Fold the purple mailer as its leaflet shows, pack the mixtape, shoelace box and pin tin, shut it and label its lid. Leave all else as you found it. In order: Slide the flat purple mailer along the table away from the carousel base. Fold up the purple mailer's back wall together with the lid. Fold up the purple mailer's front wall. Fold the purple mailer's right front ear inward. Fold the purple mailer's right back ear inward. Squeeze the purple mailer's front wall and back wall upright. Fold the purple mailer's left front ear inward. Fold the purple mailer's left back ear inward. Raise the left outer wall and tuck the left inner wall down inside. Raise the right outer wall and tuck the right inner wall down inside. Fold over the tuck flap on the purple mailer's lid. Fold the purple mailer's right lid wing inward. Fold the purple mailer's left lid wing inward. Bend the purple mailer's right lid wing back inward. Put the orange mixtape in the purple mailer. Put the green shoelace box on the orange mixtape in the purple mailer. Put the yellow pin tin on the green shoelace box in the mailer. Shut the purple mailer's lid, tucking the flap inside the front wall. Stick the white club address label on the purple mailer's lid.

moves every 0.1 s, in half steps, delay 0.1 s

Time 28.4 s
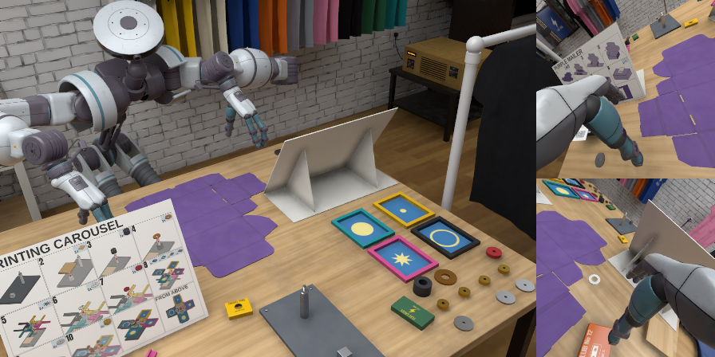C531 R379699517499600501578501437119t521486652i530630654m506630655e252644576 L472691629500600500423500564119t521513652i530370654m506370654e511671739

hold
R500498500 L500496500
R500490500e498502499 L500488500e498510492
R500478500e497500497 L500478500e495514489
R498468501e497492497 L498470501e493504490
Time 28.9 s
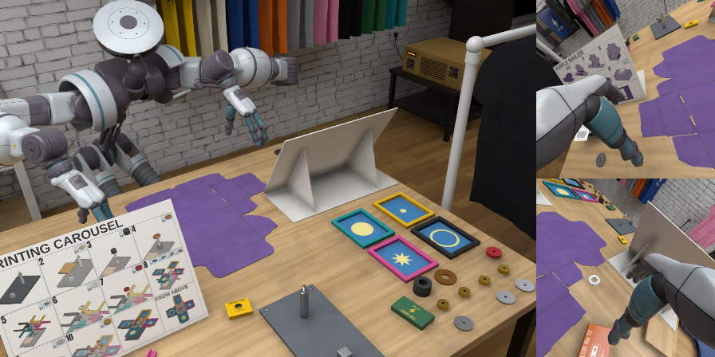C531 R379696517500600500578501437119t521486652i530630654m506630655e252644576 L472688629500600500423500564119t521513652i530370654m506370654e511673738

R498460501e497486497 L498462501e493492490
R501452502e499484496 L500454500e493486490
R500452500e499480496 L500452500e493482490
R500454500e499476498 L500454500e491478492
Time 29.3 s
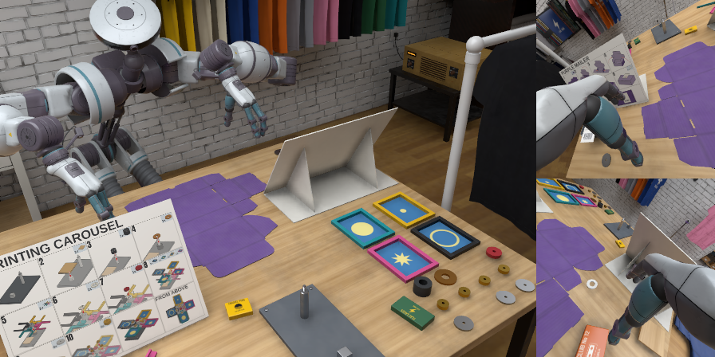C531 R379686517500600500578501437119t521486652i530630654m506630655e252640575 L472679629500600500423500564119t521513652i530370654m506370654e509670736

R500456500e499472498 L500456500499500498500e492476494
R500456500499500498500e499468498 L500458500e493474496
R500458500e498464501 L500458500e493470496
R500456500e500460500 L500456500e493470498
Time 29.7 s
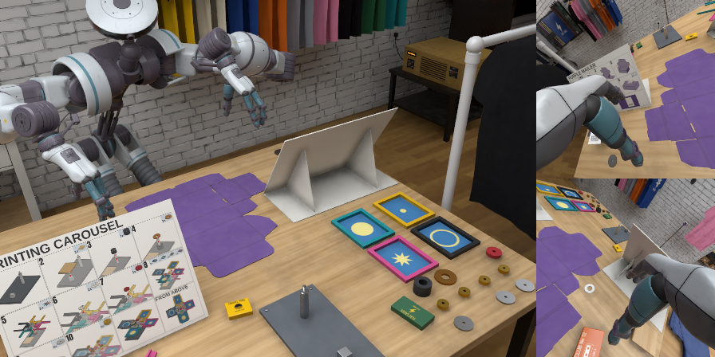C531 R379677517500600500578500437119t521486652i530630654m506630655e252633575 L472669629501600499423501564119t521513652i530370654m506370654e507664735

R500456500e500456500 L500456500e493468498
R500454500e501452502 L500456500e493466498
R500454500e501450502 L500454500e493466496
R500452500e501448502 L500452500e493466496
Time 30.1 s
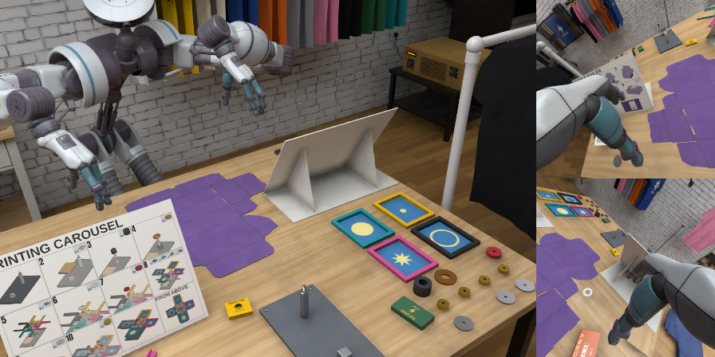C531 R379667517500600500578500437119t521486652i530630654m506630655e252623575 L472659629501600500423501564119t521513652i530370654m506370654e506657734

R500452500e501446504 L500452500e493464498
R500460500e499450502 L500462500e494468500
R500462500e499452502 L500462500e492470500
R500454500e499444504 L500454500e492464500
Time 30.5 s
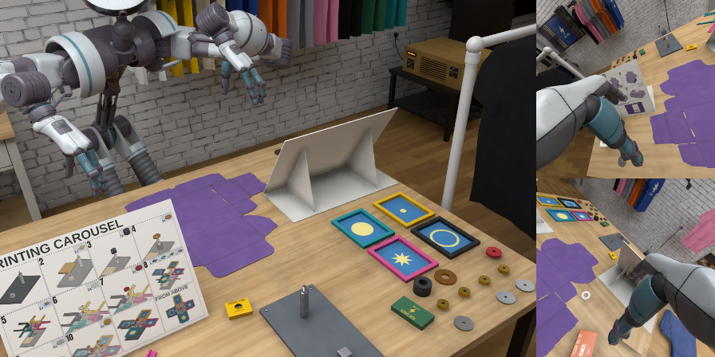C531 R379657517500600500578500437119t521486652i530630654m506630655e252612576 L472650629501600500423501564119t521513652i530370654m506370654e504650734

R500456500e499442504 L498456501e490464503
R500458500e499440504 L499458502e490464503
R500454500498500499500e500440506 L500456500e488464503
R500456500e498438507 L500458500e487464504
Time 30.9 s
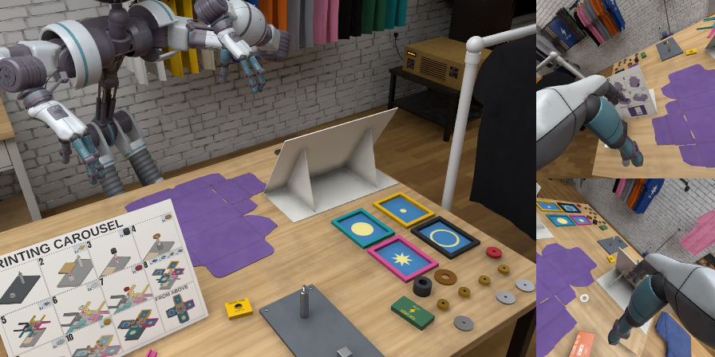C531 R379648517501600500578499437119t521486652i530630654m506630655e252599577 L472640629501600499423501564119t521513652i530370654m506370654e502642734

R500458500500500500500e500432506 L500458500e485464505
R500458500e504428507 L500458500e483466505
R500464500e504428507 L500464500e481470508
R500476500e504430507 L502476499e481474512
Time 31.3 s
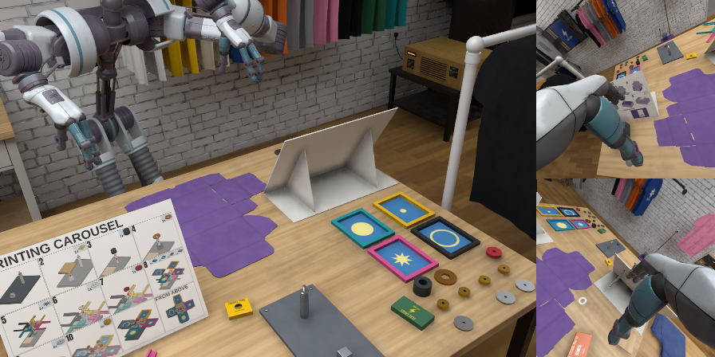C531 R379640517500600500578500437119t521486652i530630654m506630655e252587578 L472632629501600500423501564119t521513652i530370654m506370654e499636734

R500486500501500502500e506450505 L502488499e483488507
R501498498e506478498 L502500499501500502500e487508500
R501508498 L501508498e494518493
L501500498
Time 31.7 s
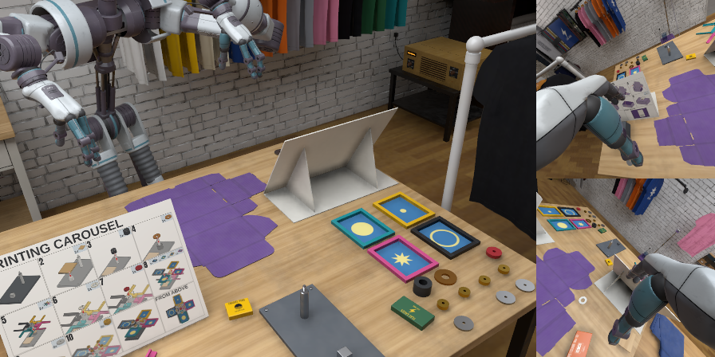C531 R379638517499600500578501437119t521486652i530630654m506630655e254576579 L472631629500600500423500564119t521513652i530370654m506370654e496634736

hold
hold
hold
B497501496
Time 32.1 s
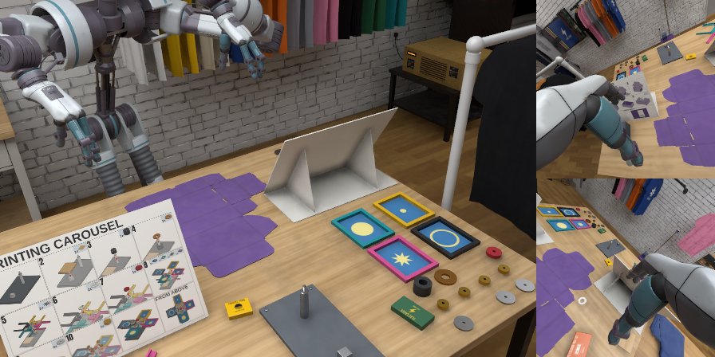C531 R379638517499600500578500437119t521486652i530630654m506630655e254577579 L472631629500600500423500564119t521513652i530370654m506370654e496635736

B489503484
B478507466
B468512450
R486488510499500498500 B460515439
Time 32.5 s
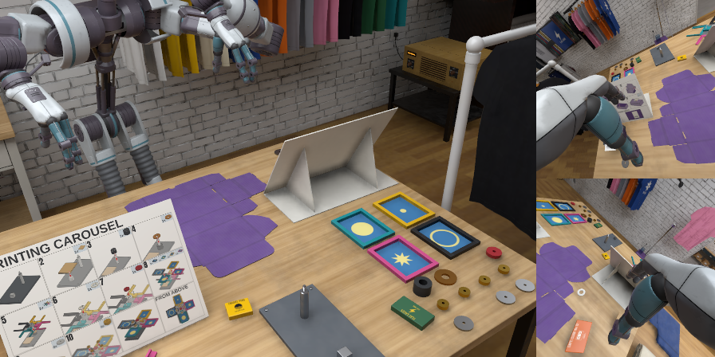C531 R363639519499600501573502432119t521486652i530630654m506630655e244577587 L464632624499600500428499569119t521513652i530370654m506370654e493635732

B456516434
B457515434
B461514441
B469511452
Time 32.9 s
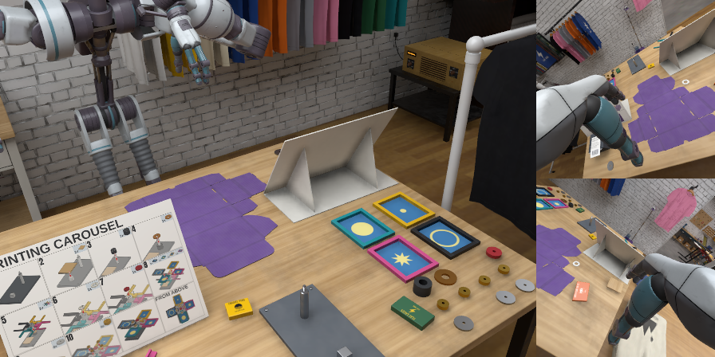C531 R306637540500600500557500418119t521486652i530630654m506630655e204577633 L427630622500600500444501583119t521513652i530370654m506370654e480635717

B479508467
R507502494 B491504484
hold
hold
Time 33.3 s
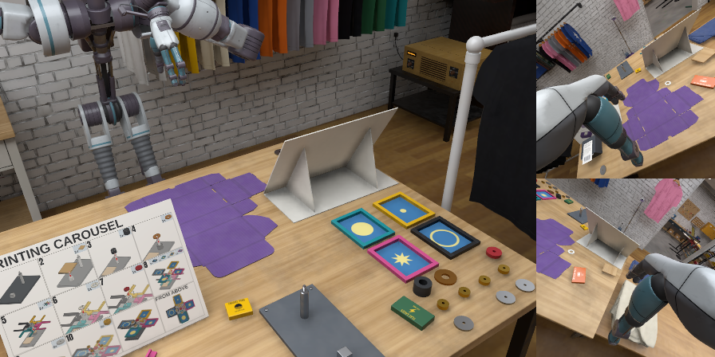C531 R292637548500600500552500415119t521486652i530630654m506630655e195577647 L418630622500600499449501586119t521514652i530370654m506370654e476634713

hold
hold
hold
hold
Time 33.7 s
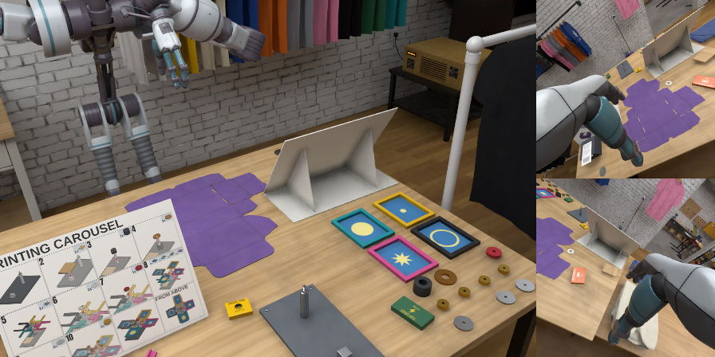C531 R293638546500600501552501415119t521486652i530630654m506630655e196577646 L419630620500600500449500586119t521514652i530370654m506370654e477635713

hold
hold
hold
hold
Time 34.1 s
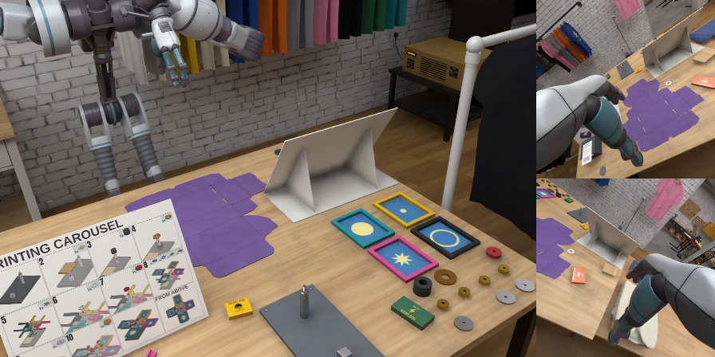C531 R293638546500600501552501415119t521486652i530630654m506630655e196577647 L419631621500600500449500586119t521514652i530370654m506370654e477635713

L499498502
R499498502
hold
hold
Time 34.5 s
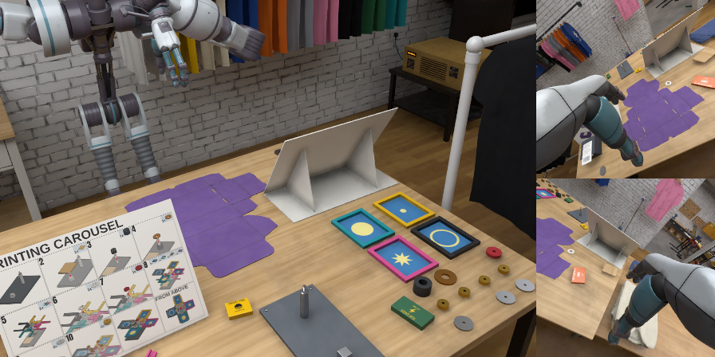C531 R293638546500600501552501415119t521486652i530630654m506630655e196577647 L419630621500600500449500586119t521514652i530370654m506370654e477635713

hold
hold
R496502499
R491504498500502500500
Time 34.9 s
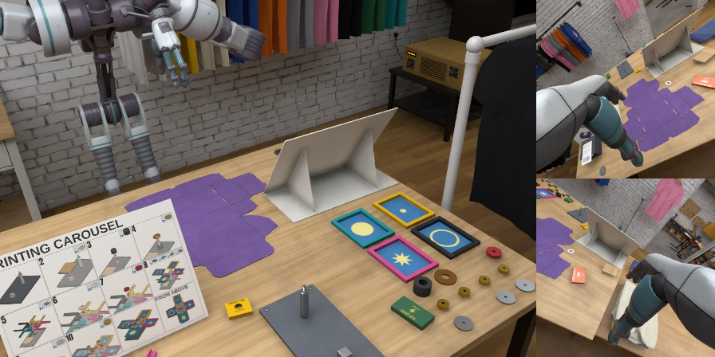C531 R293638546500600501552501415119t521486652i530630654m506630655e196577647 L419630621500600500449500586119t521514652i530370654m506370654e477635713

R487506498
R482510495500502500500
R477514494500504500500
R473516493499506498500
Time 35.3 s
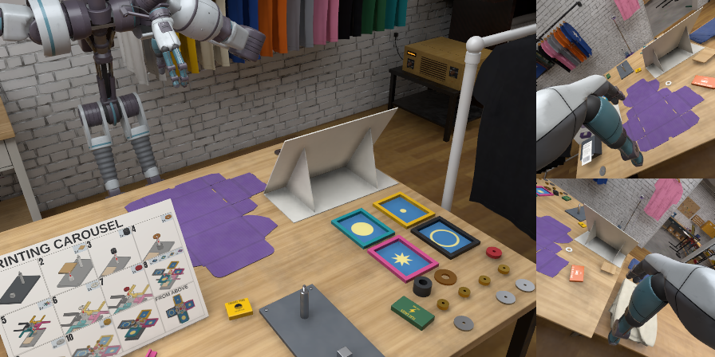C531 R289640545500600501550501414119t521486652i530630654m506630655e194581648 L419631621500600500449500586119t521514652i530370654m506370654e477635713

R471518492501506498500e483544505
R469524493502506499500e483548505
R466528491502506499500
R468532491502506499500
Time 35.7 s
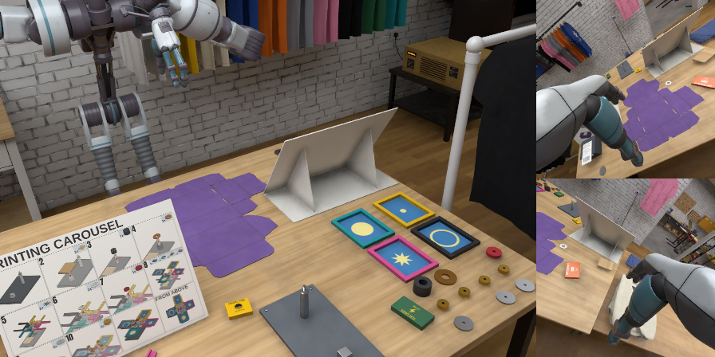C531 R282645544501600502546501411119t521486652i530630654m506630655e190591649 L419630621500600500449500586119t521514652i530370654m506370654e477635713

R469538493502506499500
R471542494502508499500
R473546493502508499500
R477550492504506499500
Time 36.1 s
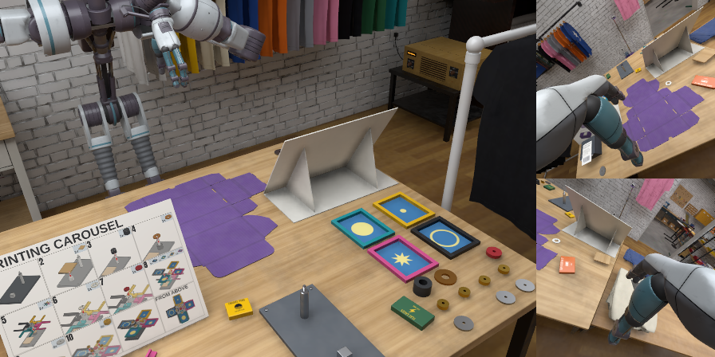C531 R276654542502600503541502409119t521486652i530630654m506630655e188604650 L419630621500600500449500586119t521514652i530370654m506370654e477635713

R483556492504506499500e499586502
R488558495504506499500e502600499
R498564494504506499500e511596495
R505564494504504499500e517586493
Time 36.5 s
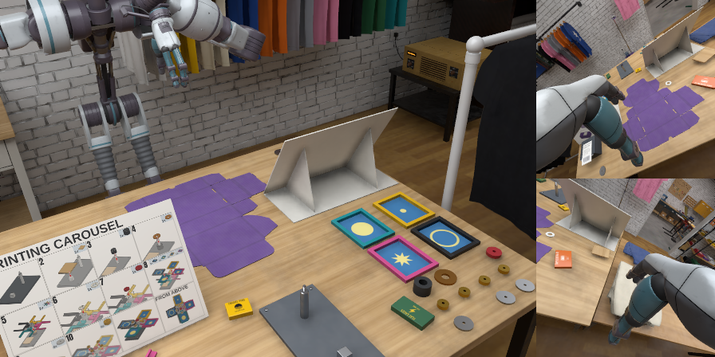C531 R273667541504600506537504407119t521486652i530630654m506630655e188623649 L419631621500600500449500586119t521514652i530370654m506370654e477635713

R518562497506504498500e524588489
R527568498e530588487
R539566497506502498500e537588485
R549560496506500498500e545586483
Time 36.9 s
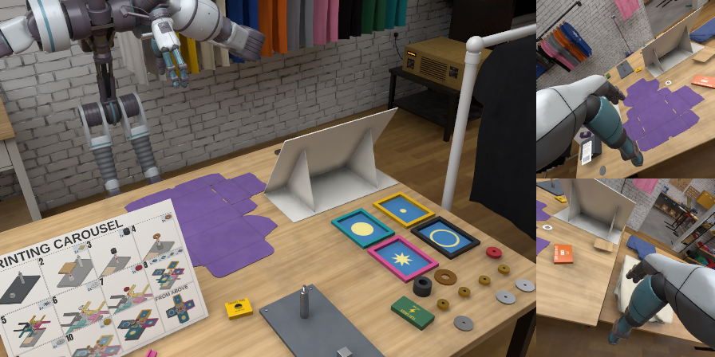C531 R279680540506599510535507407119t521486652i530630654m506630655e194641647 L419630621500600500449500586119t521514652i530370654m506370654e477634713

R558562499506500500500e554586478
R566558499504498501500e558582477
R577550500504498501500e564576477
R586544502504496501500e570570475
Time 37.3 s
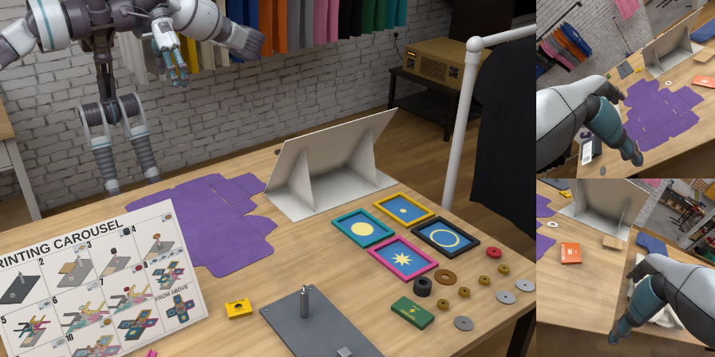C531 R293693540506599514536511407119t521486652i530630654m506630655e207659642 L419631621500600500449500586119t521514652i530370654m506370654e477635713

R592538502e576564473
R597536505502496501500e580562474
R602526505501494502500e584554473
R606518506501492502500e586546473
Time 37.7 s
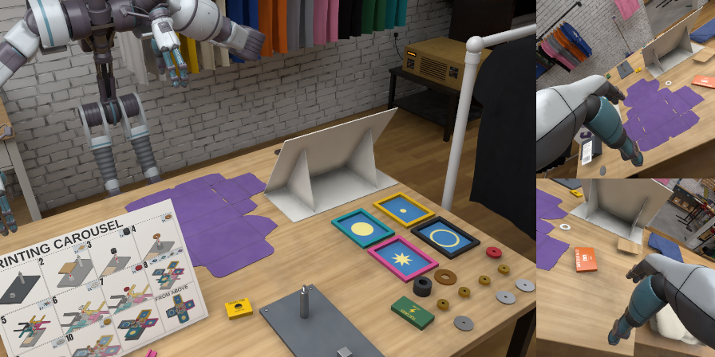C531 R311699541505598517539513409119t521486652i530630654m506630655e220669637 L419630621500600500449500586119t521514652i530370654m506370654e477635713

R609514509501492502500e588542474
R610506511499492502500e588536474
R608498514499492502500e587528476
R606494514499492502500e587522478 L500500500
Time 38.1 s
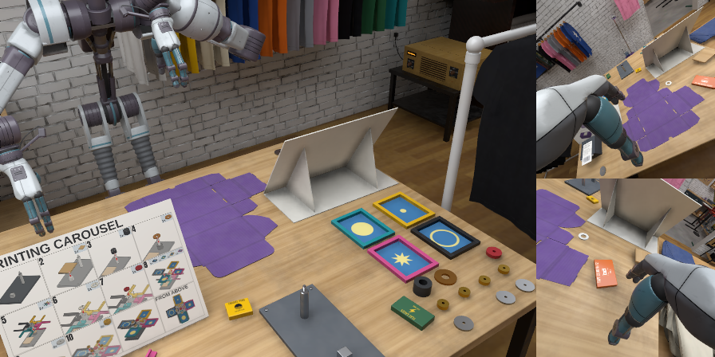C531 R337701543502599517544514412119t521486652i530630654m506630655e244680630 L419631621500600500449500586119t521514652i530370654m506370654e477635713

R603488516497492503500e586516479
R599486517495494504500e580512483
R595484518495494504500e577510484
R589478520497492503500e575504484
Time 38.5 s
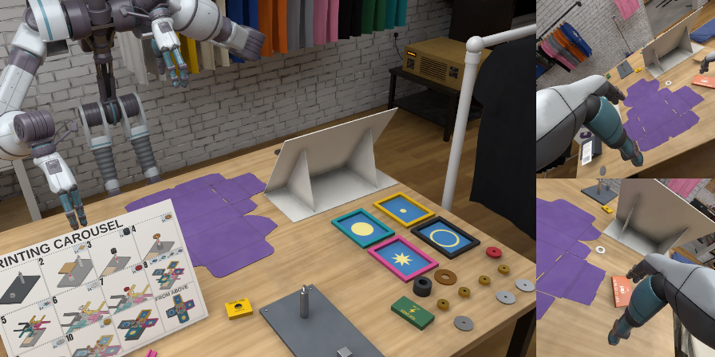C531 R358698546499599514548513414119t521486652i530630654m506630655e261682626 L419630621500600500449500586119t521514652i530370654m506370654e477634713

R581478520497492503500e569502488
R576476517496494501500e564500490
R568480518496496501500e556498492
R560480518496496501500e550498494
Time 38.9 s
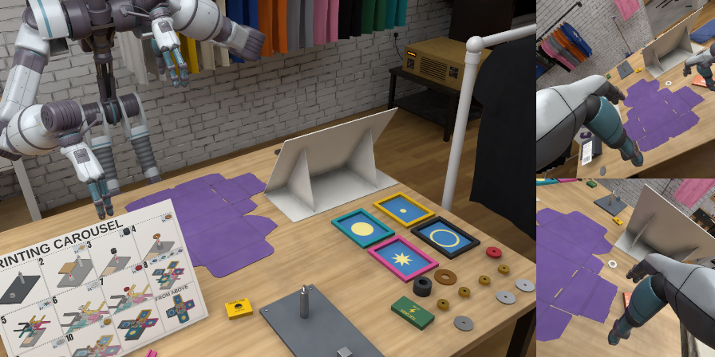C531 R373694550497599513552512415119t521486652i530630654m506630655e273683624 L419630621500600500449500586119t521514652i530370654m506370654e477634713

R550478514496496501500e544496495
R542482515497496503500
R535486513
R528490509498498501500
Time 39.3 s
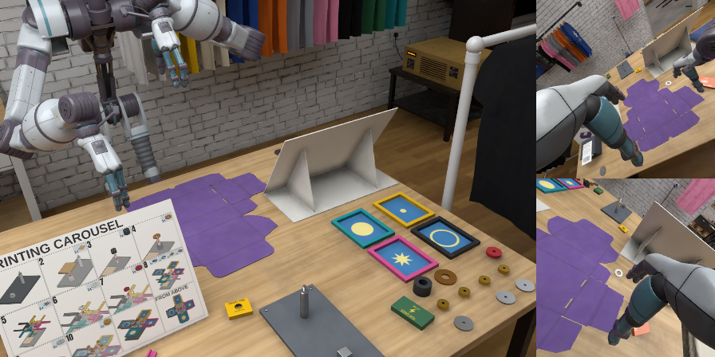C531 R384690553494599510554511417119t521486652i530630654m506630655e284681622 L419630621500600500449500586119t521514652i530370654m506370654e477635713

R518492505498498501500
hold
hold
hold
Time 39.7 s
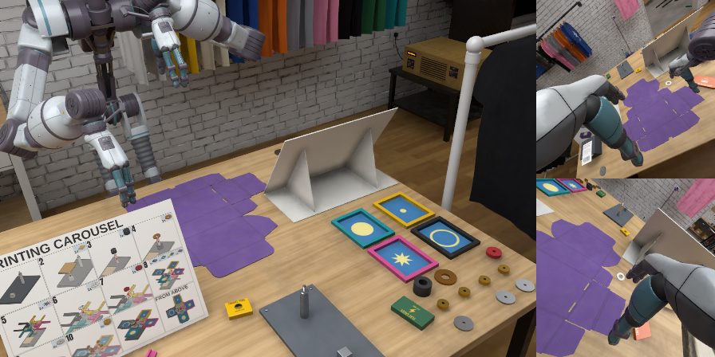C531 R386689554494599509555511417119t521486652i530630654m506630655e286681622 L419630621500600500449500586119t521514652i530370654m506370654e477635713

R500500500
hold
R502512499 L507510496e507494508
R502546499 L528538483e524478532
R501578498499500498500 L548566471502498501500e533472549
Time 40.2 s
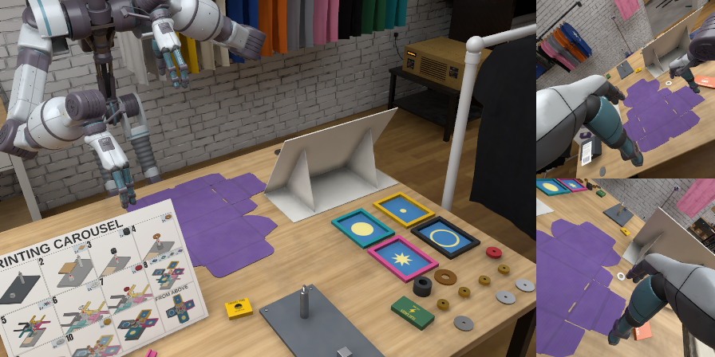C531 R386693554494599509555511417119t521486652i530630654m506630655e285682623 L421634619501600500449500586119t521514652i530370654m506370654e479632716

R503586497 L559578468503498503500e524496545
R505576494 L559578466503498503500e512522534
R506568492 L559582466e506536527
R505562488 L557580467501498502500e502536522
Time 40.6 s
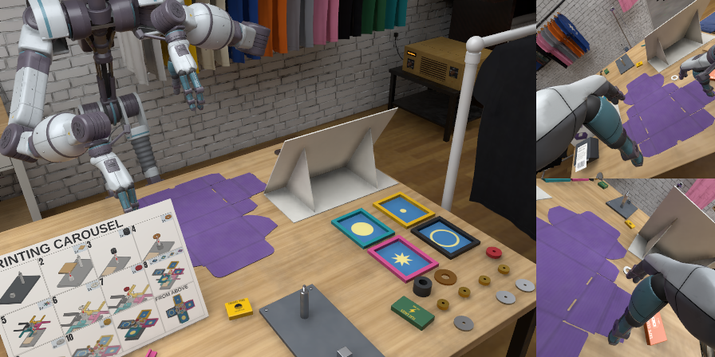C531 R387710553495599509555511417119t521486652i530630654m506630655e284688627 L433650612499600503448497585119t521514652i530370654m506370654e482635723

R507554488 L557580468501498502500e501534518
R505548490 L557580468502498501500e498532515
R503530497 L559582468e490546509
L557578467501498502500
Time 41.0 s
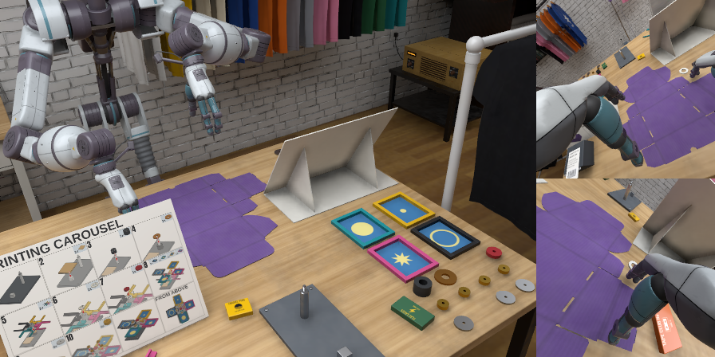C531 R389719550495599509555510417119t521486652i530630654m506630655e285690629 L445667605497600505447494585119t521514652i530370654m506370654e481642726

L557582467501498502500
R500500500 L557580467501498502500
L557582467502498501500
L557582467
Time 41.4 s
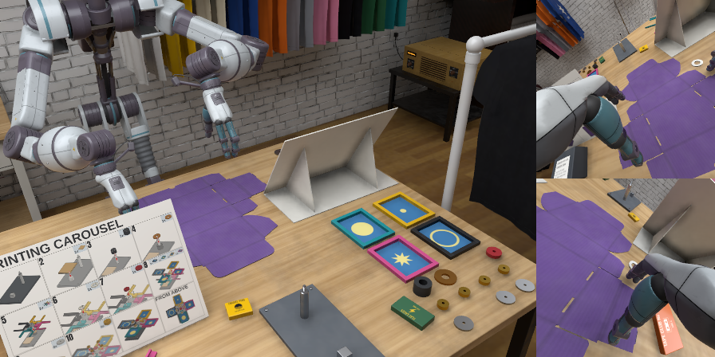C531 R389719551495599509555510417119t521486652i530630654m506630655e285690629 L457684598495600507446491584119t521514652i530370654m506370654e479649725

L555580467500498500500e489520493
L555578469500498500500
L552578470502498501500
L542576473
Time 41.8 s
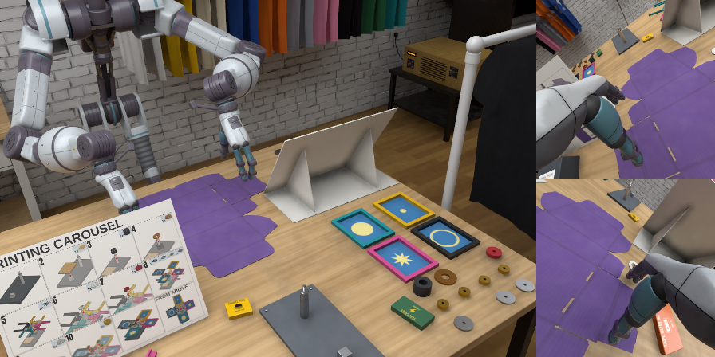C531 R389719551495600509555510417119t521486652i530630654m506630655e285690629 L468701591494599509445489583119t521514652i530370654m506370654e476653722

L529572479
L518566482
L513564486e487520491
L509556489e489514493
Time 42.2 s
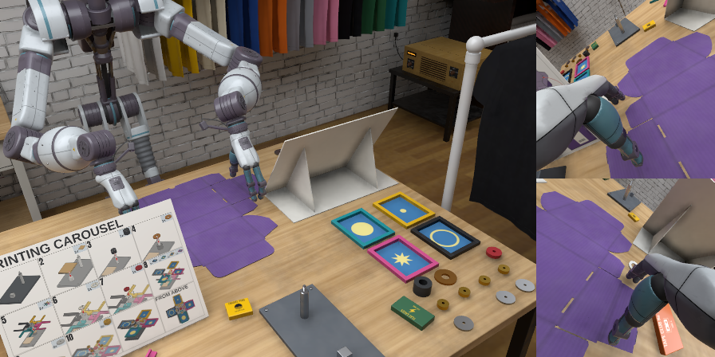C531 R389719550495599509555510417119t521486652i530630654m506630655e285690629 L473715587494599509445489583119t521514652i530370654m506370654e472658719

L503532495
L499508498
hold
hold
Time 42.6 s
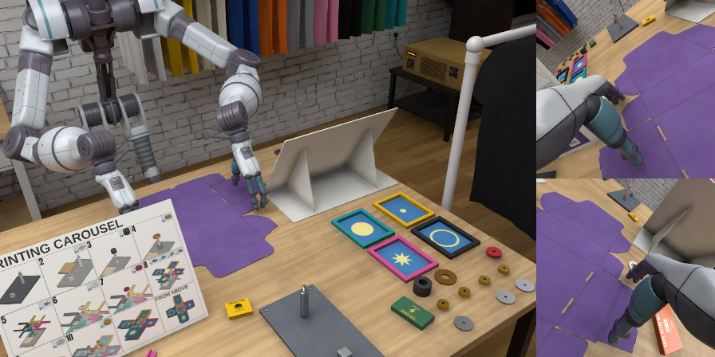C531 R389719550495599509555510417119t521486652i530630654m506630655e285690629 L474719586494599509445489583119t521514652i530370654m506370654e471659719

Le496508501
Le484530501
Le470550498
Le464560498
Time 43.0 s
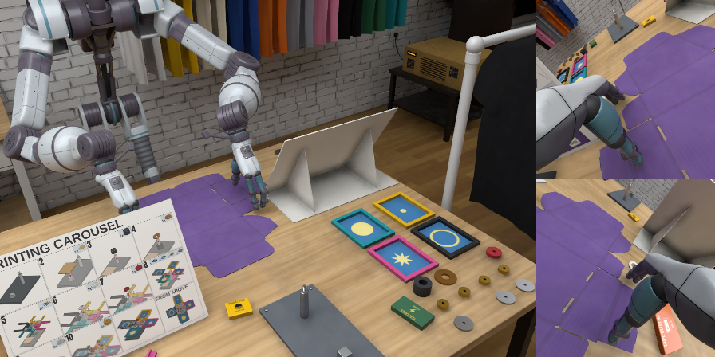C531 R389719550495599509555510417119t521486652i530630654m506630655e285690629 L474719586494599509445489583119t521514652i530370654m506370654e470662719

Le461558495
Le456556492
Le453554489
L498502501e450552488
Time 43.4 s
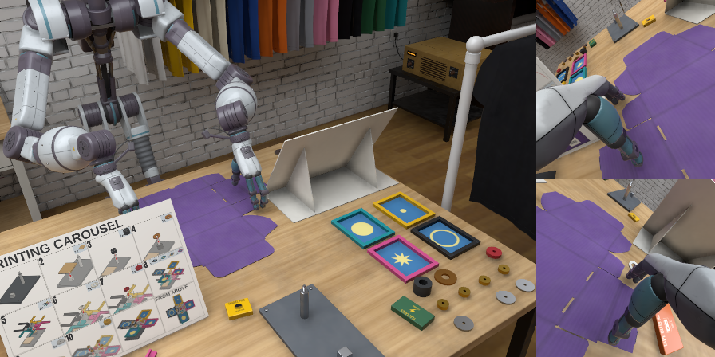C531 R389719550495600509555510417119t521486652i530630654m506630655e285690629 L474719586494599508445490583119t521514652i530370654m506370654e459677718

Le448550486
Le445546483
L498502499e442542480
Le439538478
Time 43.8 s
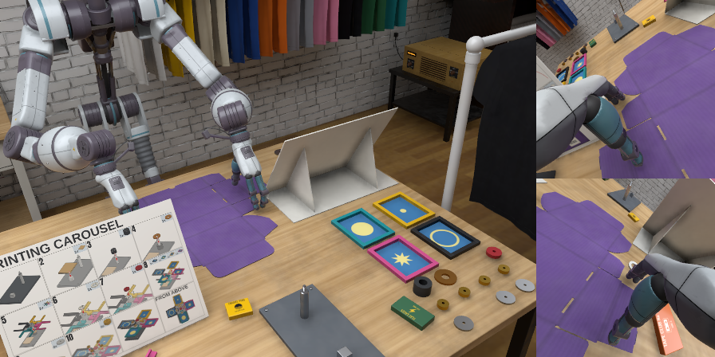C531 R389719550495599509555510417119t521486652i530630654m506630655e285690629 L474719586494599508445489583119t521514652i530370654m506370654e447687714

Le436534475
Le436530473
Le433528472
Le432522468
